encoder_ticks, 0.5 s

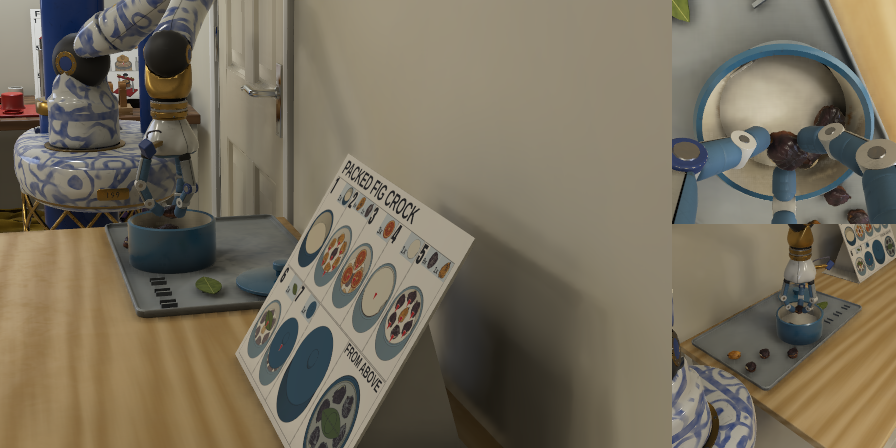R joints -52 54 -61 95 52 65 127, 545 104 899, -1 0 -100, -87 -48 1, 24, tips 0 -20 146, 17 10 146, -18 11 146. Torso joints 527. Base. Camera 2337 -142 1341, -93 27 -25, 28 96 1
1459,2660,1351,3126,2636,2782,3491,24,0,-20,146,17,10,146,-18,11,146,527,0,0,2048

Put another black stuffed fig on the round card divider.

1466,2675,1366,3132,2653,2757,3487,10,0,-17,145,13,7,144,-14,8,144,527,0,0,2048
